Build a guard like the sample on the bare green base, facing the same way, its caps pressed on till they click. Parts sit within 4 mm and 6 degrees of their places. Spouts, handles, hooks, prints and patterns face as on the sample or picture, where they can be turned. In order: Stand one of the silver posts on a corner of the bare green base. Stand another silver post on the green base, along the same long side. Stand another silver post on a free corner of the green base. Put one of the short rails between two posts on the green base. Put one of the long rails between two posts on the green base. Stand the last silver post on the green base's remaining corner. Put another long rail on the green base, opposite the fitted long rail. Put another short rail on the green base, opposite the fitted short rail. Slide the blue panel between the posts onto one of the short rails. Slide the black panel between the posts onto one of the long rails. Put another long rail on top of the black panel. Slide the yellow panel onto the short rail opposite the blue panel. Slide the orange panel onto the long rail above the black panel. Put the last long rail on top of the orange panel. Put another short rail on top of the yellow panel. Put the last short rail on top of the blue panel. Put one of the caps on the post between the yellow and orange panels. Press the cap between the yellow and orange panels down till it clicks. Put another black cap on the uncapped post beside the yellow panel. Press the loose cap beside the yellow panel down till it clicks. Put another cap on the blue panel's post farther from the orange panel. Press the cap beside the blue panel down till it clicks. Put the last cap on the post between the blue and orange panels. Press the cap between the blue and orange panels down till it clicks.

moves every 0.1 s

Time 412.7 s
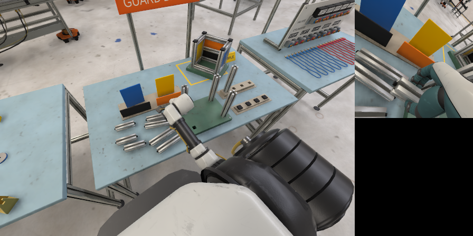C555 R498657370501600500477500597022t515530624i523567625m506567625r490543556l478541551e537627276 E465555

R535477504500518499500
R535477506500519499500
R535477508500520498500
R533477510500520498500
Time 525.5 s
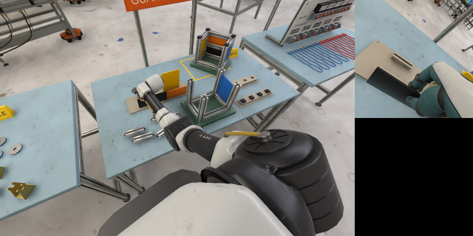C555 R458660402499600500461500592001t515537624i524553626m507554625r490543556l479539553e499605308 E465555

hold
hold
hold
hold
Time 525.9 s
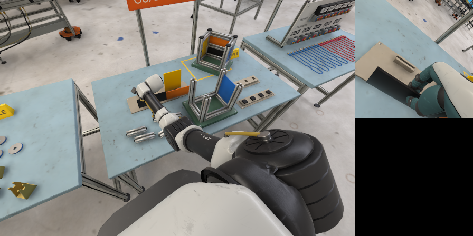C555 R461661402500600500461501592001t515537624i524553626m507554625r490543556l479539553e504605308 E465555

hold
hold
hold
hold
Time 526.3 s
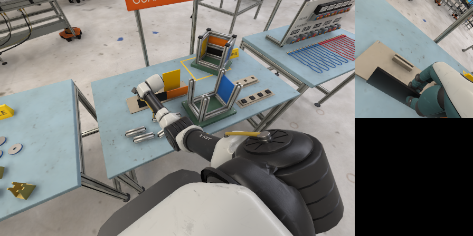C555 R460660402500600500461500592001t515537624i524553626m507554625r490543556l479539553e502605308 E465555

hold
R501493499
R505487500
R516480503
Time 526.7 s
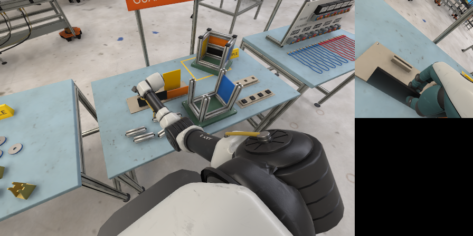C555 R461658403500600500461500592001t515537624i524553626m507554625r490543556l479539553e503605308 E465555

R527476506501500499500
R538472509
R543469511502500499500
R548467513502500498500
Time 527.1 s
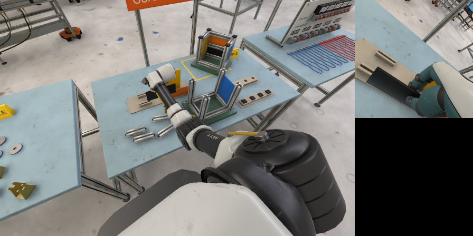C555 R477647407501600502461499592001t515537624i524553626m507554625r490543556l479539553e513608309 E465555

R548467513
R548466513501500499500
R548467513502500499500
R548467513502500498500
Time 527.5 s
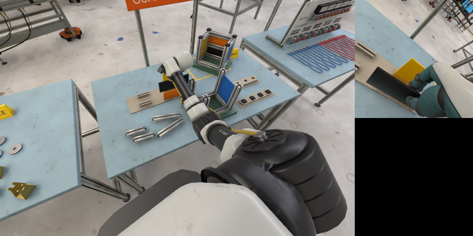C555 R497634413503600504461497592001t515537624i524553626m507554625r490543556l479539553e527607315 E465555

R547467512
R548466513501500498500
R548467512502500499500
R549466510502500499500
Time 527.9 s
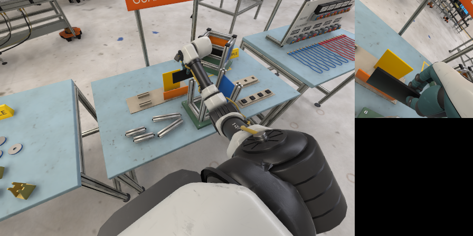C555 R516622418505600506461496592001t515537624i524553626m507554625r490543556l479539553e542601320 E465555

R549467505502500499500
R549468499501500498500
R546471494501500498500
R539474492
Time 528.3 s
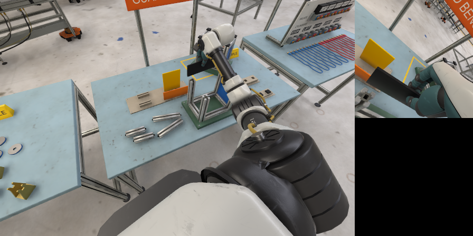C555 R536610418507599508461496592001t515537624i524553626m507554625r490543556l479539553e560593321 E465555

R530480491501500499500
R518491493
R509502496
R503510498
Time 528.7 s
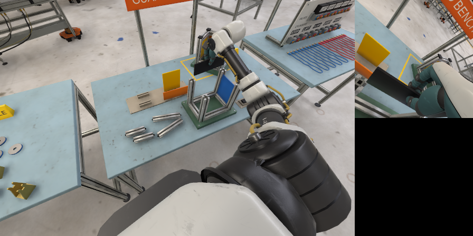C555 R542608417508599509461495592001t515537624i524553626m507554625r490543556l479539553e572588319 E465555

R501510499
R499507499
hold
hold
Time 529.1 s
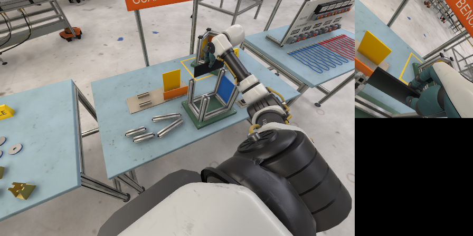C555 R543611417508599508461495592001t515537624i524553626m507554625r490543556l479539553e572589318 E465555

R500497498
hold
R500499498501500500500
R500503498
R500505498
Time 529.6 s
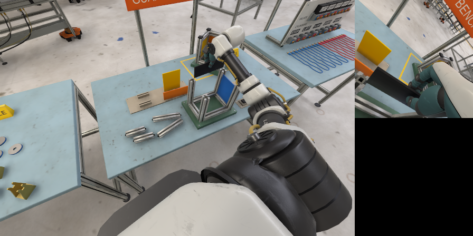C555 R543612416508599509461495592001t515537624i524553626m507554625r490543556l479539553e573589317 E465555

R499505498
R499504499
R498504498500500501500
R498503498
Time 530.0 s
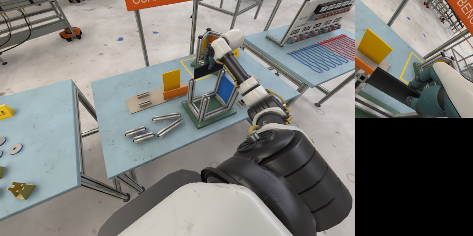C555 R543615416507599509461494592001t515537624i524553626m507554625r490543556l479539553e573590316 E465555

R499503498499500502500
R501503499
R502503500499500502500
R501503500499500502500
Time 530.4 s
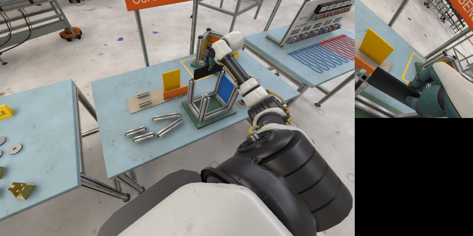C555 R543617416505600508461495592001t515537624i524553626m507554625r490543556l479539553e573590316 E465555

R501503499499500502500
R501503499500500502500
R501504499500500502500
R501502499
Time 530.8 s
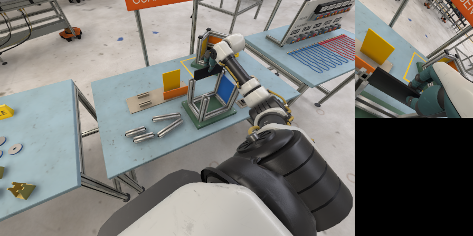C555 R543619417502600507461494592001t515537624i524553626m507554625r490543556l479539553e574590316 E465555

R500500499
hold
hold
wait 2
R499502498
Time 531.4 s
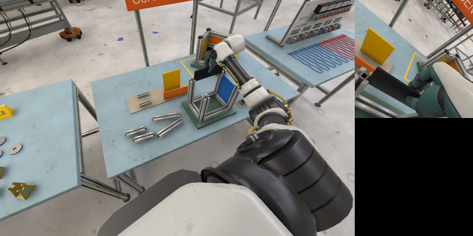C555 R544620417502600507461494592001t515537624i524553626m507554625r490543556l479539553e574590316 E465555

R499509498
R500518498
R500524499
R499529499
